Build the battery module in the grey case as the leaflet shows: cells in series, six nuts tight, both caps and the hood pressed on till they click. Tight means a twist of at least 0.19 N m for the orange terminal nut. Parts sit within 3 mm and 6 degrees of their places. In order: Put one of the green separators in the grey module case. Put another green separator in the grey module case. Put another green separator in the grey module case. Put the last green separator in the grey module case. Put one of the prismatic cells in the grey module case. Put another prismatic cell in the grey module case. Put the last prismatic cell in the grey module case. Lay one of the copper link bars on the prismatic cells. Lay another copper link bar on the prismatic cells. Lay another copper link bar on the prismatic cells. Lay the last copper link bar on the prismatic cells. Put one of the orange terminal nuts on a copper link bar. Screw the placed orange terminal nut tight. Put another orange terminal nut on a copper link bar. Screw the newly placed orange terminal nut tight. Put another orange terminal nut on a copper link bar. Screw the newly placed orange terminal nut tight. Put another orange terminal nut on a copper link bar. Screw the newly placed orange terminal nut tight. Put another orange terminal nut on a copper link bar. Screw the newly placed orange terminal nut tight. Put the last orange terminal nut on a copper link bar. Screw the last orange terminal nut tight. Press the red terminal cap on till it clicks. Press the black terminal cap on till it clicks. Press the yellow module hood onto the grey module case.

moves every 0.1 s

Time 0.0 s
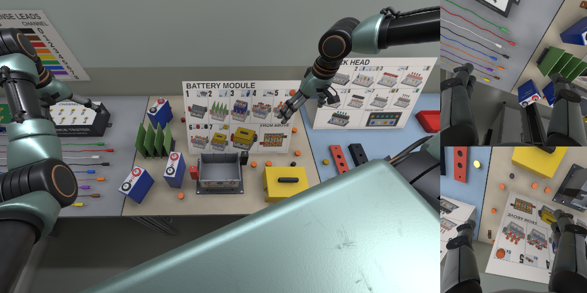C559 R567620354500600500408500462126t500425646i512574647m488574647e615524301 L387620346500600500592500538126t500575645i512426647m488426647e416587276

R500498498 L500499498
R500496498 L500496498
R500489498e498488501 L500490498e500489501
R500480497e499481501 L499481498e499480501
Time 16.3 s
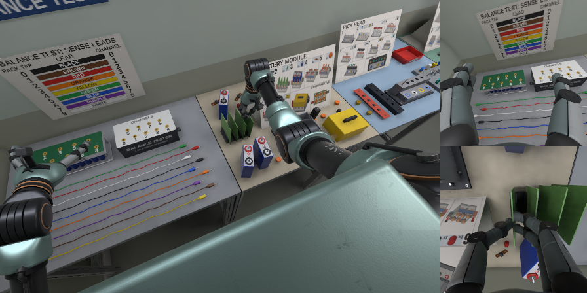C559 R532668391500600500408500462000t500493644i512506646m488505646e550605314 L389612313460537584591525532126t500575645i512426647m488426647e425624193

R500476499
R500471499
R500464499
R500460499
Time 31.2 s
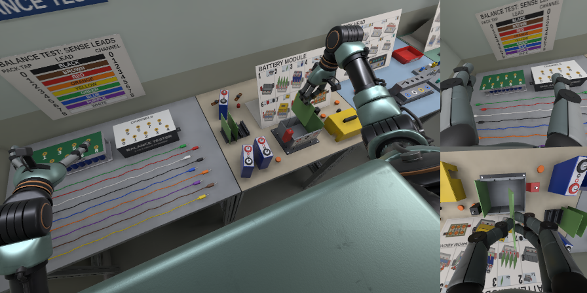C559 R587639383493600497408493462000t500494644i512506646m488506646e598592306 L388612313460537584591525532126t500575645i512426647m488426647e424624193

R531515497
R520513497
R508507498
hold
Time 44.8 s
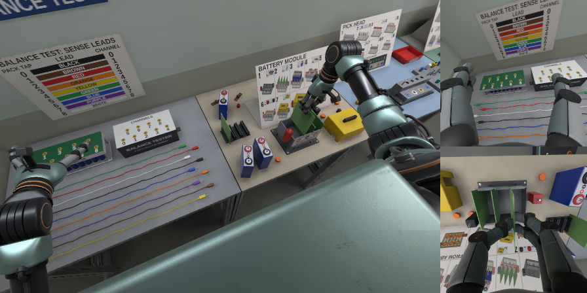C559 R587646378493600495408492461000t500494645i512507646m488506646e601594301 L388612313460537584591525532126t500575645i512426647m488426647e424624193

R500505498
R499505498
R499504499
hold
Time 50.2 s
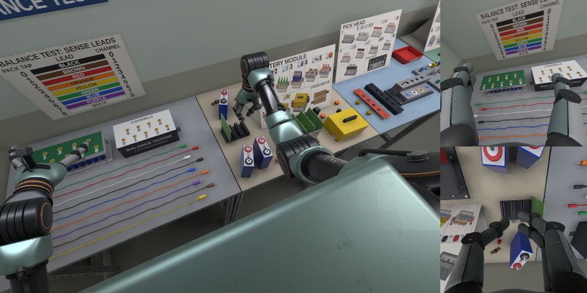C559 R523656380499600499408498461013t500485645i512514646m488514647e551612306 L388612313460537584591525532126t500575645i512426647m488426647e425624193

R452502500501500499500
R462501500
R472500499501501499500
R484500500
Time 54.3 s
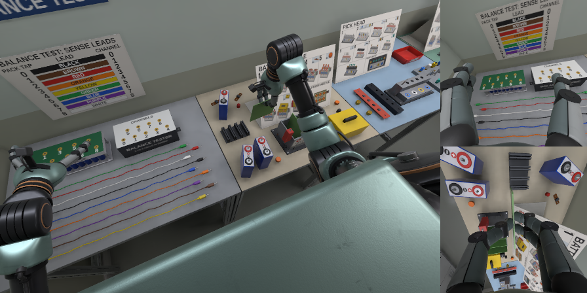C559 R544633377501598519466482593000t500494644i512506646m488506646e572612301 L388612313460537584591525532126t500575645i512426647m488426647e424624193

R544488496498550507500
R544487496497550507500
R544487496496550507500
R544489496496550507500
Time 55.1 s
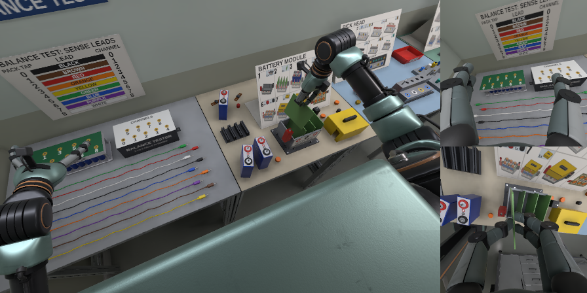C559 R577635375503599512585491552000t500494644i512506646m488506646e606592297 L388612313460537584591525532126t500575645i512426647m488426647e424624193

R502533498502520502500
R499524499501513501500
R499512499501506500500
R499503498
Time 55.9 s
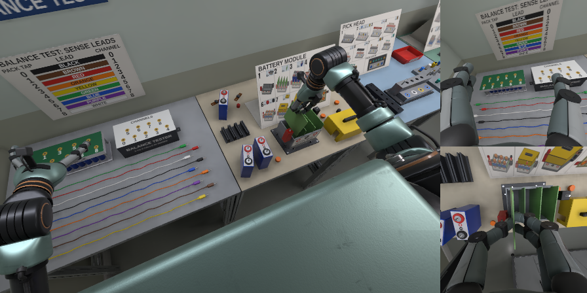C559 R577644375504599513592492537000t500494644i512506646m488506646e605596294 L388612313460537584591525532126t500575645i512426647m488426647e424624193

hold
R498498499
hold
hold
hold
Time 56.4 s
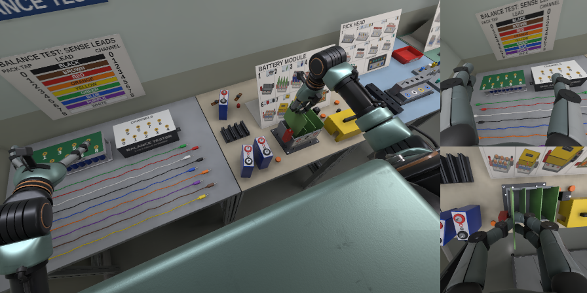C559 R577643375504599513592492537000t500494644i512506646m488506646e604597294 L388612313460537584591525532126t500575645i512426647m488426647e424624193

hold
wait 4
R499501498
R499505497499499501500
R499507497
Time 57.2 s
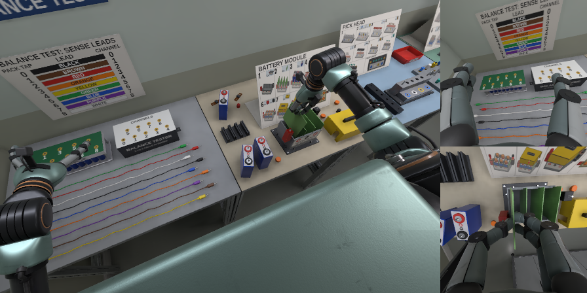C559 R576645374503599512592493538000t500494644i512506646m488506646e604597294 L388612313460537584591525532126t500575645i512426647m488426647e424624193

R499506498
R497504498
R496501497
R497499496
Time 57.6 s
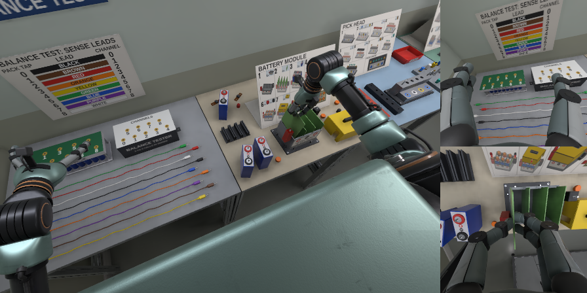C559 R575647374503599512592493538000t500494644i512506646m488506646e603598294 L388612313460537584591525532126t500575645i512426647m488426647e424624193

R499500495
R501502496499500499500
R501504499498500499500
R499505503496500499500
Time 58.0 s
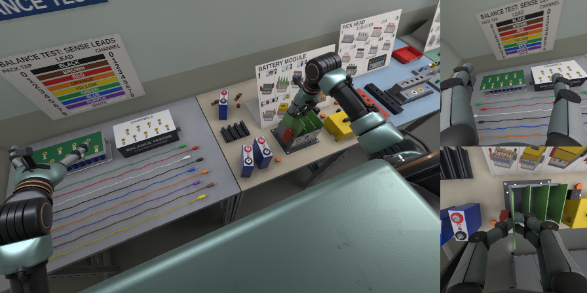C559 R576649374504599510592493539000t500494644i512506646m488506646e602599294 L388612313460537584591525532126t500575645i512426647m488426647e424624194

R497505505495500498500
R497503506495500497500
R498502504495500498500
R499500501497500499500
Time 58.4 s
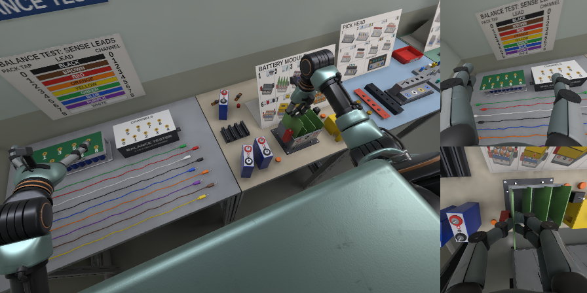C559 R575650376506600502592494539000t500494644i512506646m488506646e594603298 L388612313460537584591525532126t500575645i512426647m488426647e425624193

hold
hold
hold
hold
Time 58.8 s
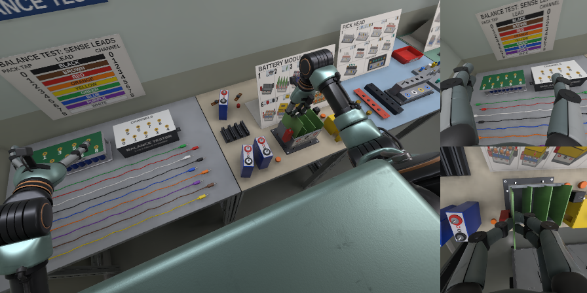C559 R575650376506600502592493539000t500494644i512506646m488506646e593603299 L388612313460537584591525532126t500575645i512426647m488426647e424624193

Rt500528482i500476487m500475486
R500502499
R500507499
R500514498
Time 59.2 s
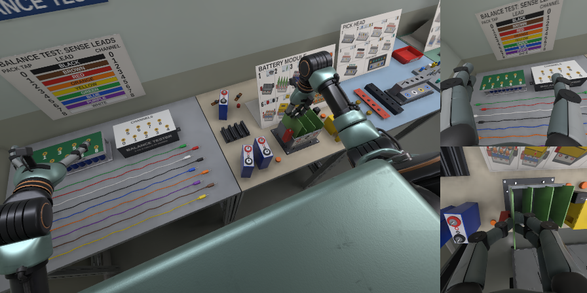C559 R575653376507600502592493539000t500493644i512506646m488506646e593604298 L388612313460537584591525532126t500575645i512426647m488426647e424624193

R500520498
R499524499
R500525499
R499520498
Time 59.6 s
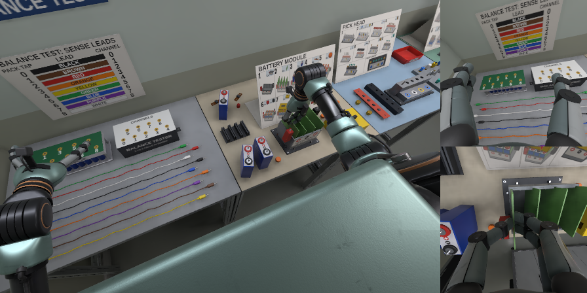C559 R575663376506600502592493539000t500493644i512506646m488506646e589607297 L388612313460537584591525532126t500575645i512426647m488426647e424624193

R500514498
R500509498
R500505499
R500502499
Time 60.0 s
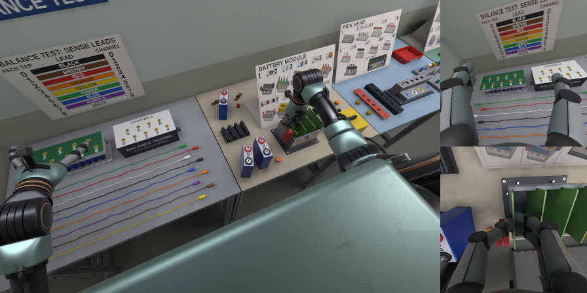C559 R575667376506600502592493539000t500493644i512506646m488506646e588608297 L388612313460537584591525532126t500575645i512426647m488426647e424624193

R500501499
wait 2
Rt500522487i500482490m500481489
R500499499t500508496i500493497m500493497
Rt500499500i500501500m500501500
Rt500498500i500502500m500502500
Rt500497500i500503500m500503500
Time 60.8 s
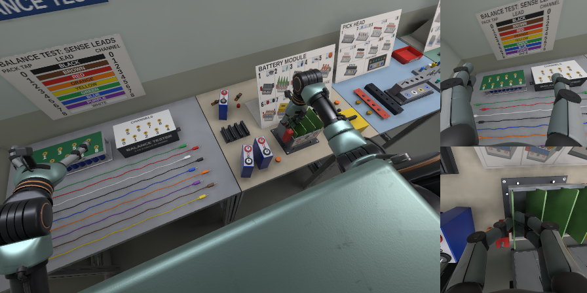C559 R575667376507600502592493539000t500491645i512508646m488508647e588608297 L388612313460537584591525532126t500575645i512426647m488426647e424624193

Rt500496500i500504500m500504500
Rt500494500i500506500m500506500
hold
hold
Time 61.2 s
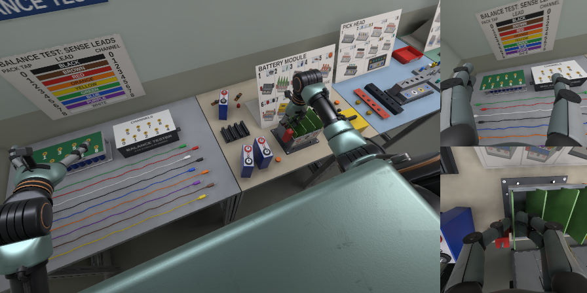C559 R575667376507600502592493539010t500486645i512513646m488513646e588608297 L388612313460537584591525532126t500575645i512426647m488426647e424624193

hold
hold
R500498499
hold
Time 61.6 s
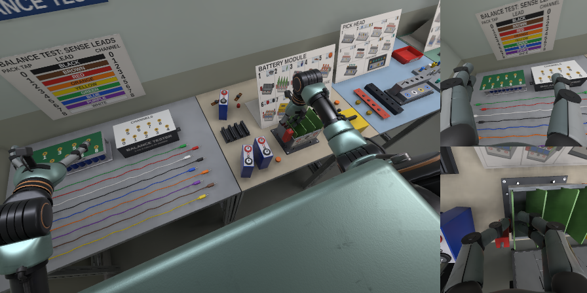C559 R575667376507600502592493539013t500485645i512515646m488514646e588608297 L388612313460537584591525532126t500575645i512426647m488426647e424624193

R500496499
R500493499
R500490498
R500488498
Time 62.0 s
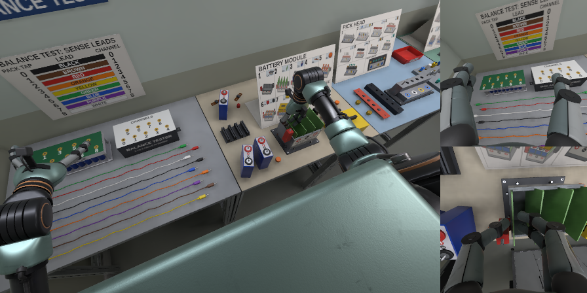C559 R575664376507600502592493539013t500485645i512515646m488514646e588608297 L388612313460537584591525532126t500575645i512426647m488426647e424624193

R500486498
R499485499t500495500i500505500m500505500
R500485499t500486500i500513500m500514500
R500485499t500479500i500521500m500521500
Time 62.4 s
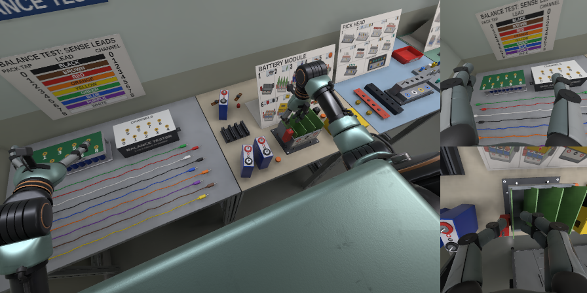C559 R575659376507600502592493539029t500476645i512522646m488522647e590606297 L388612313460537584591525532126t500575645i512426647m488426647e424624193

R498485498500497500500t500474500i500526500m500526500
R496485496499494500500t500473500i500528500m500528500
R494487493499490500500t500473500i500528500m500528500
R491490490499486500500t500479501i500524500m500524500
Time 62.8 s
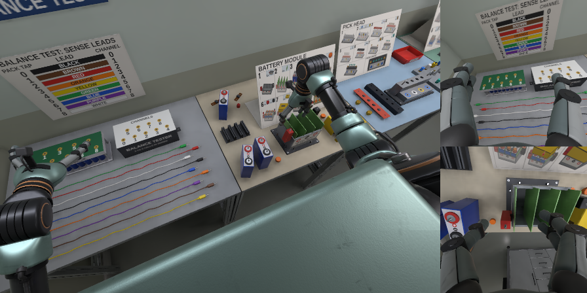C559 R573653374506600502587493549094t500444646i512555647m488555647e592605297 L388612313460537584591525532126t500575645i512426647m488426647e424624193

R487493488499483501500t500487500
R486495487498481501500t500492499
R485497486498480501500t500496499
R485499486499480500500
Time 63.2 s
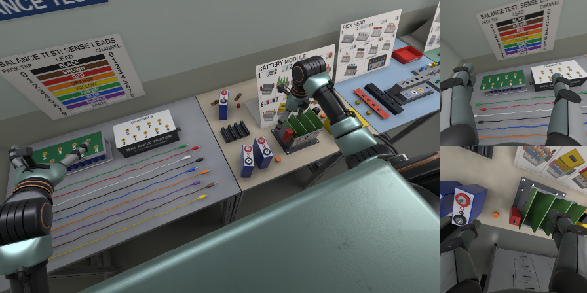C559 R567652369505600501570496571115t500434645i512565647m488565647e592606295 L388612313460537584591525532126t500575645i512426647m488426647e424624193

R485499486499481501500t500499500
R485499486499481501500
R485499486499481501500
R485499486499481501500
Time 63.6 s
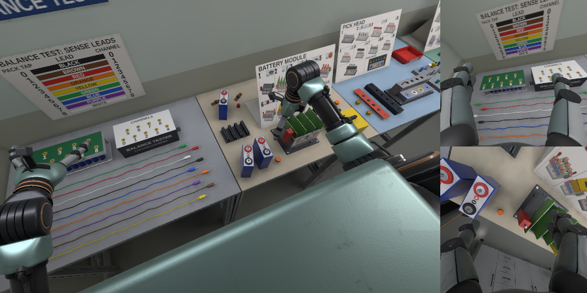C559 R561652364504600502548497588116t500433645i512565647m488565647e591609292 L388612313460537584591525532126t500575645i512426647m488426647e424624193

R485499486498481501500
R485499486499480501500
R485498486499480501500
R485499485499481501500
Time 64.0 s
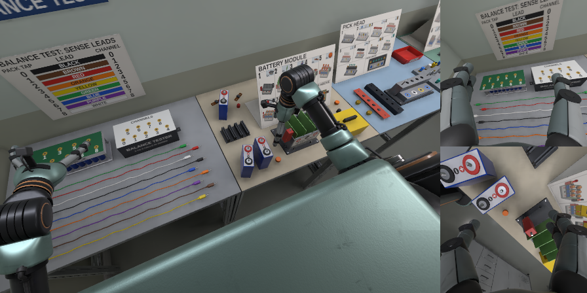C559 R554652359502600501521499598116t500433645i512565647m488565647e589612289 L388612313460537584591525532126t500575645i512426647m488426647e425624193

R485500486499481500500
R485501486499481500500
R485502486499481501500
R486505487500481501500
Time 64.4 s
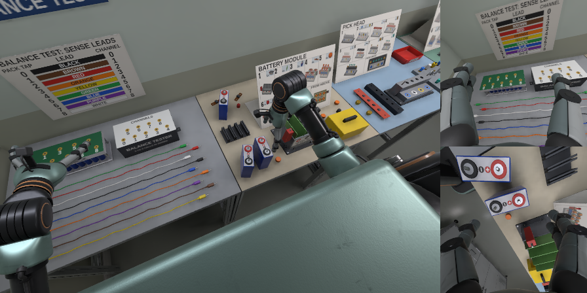C559 R548653353501600500493500600116t500433645i512565647m488565647e585616286 L388612313460537584591525532126t500575645i512426647m488426647e425624193

R489508489500483501500
R492511491500486501500
R495510495500490501500
R498508498500494500500
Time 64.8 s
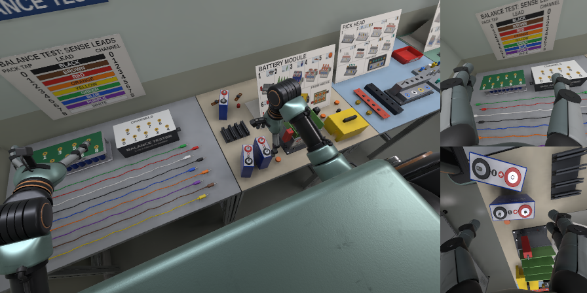C559 R545657351500600500475500597116t500433645i512565647m488565647e581619283 L388612314460537584591525532126t500575645i512426647m488426647e425624194

hold
R500501498
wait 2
R501499499
hold
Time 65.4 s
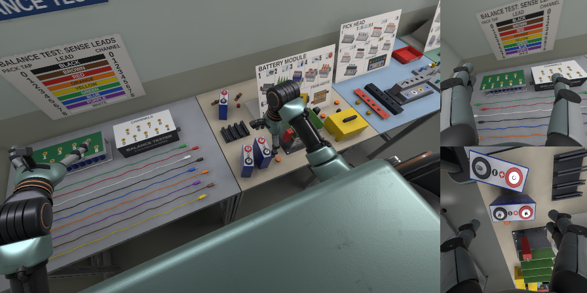C559 R545658350500600500474500597116t500433645i512565647m488565647e581619282 L388612313460537584591525532126t500575645i512426647m488426647e425624194

R501500499
R502500499
hold
hold
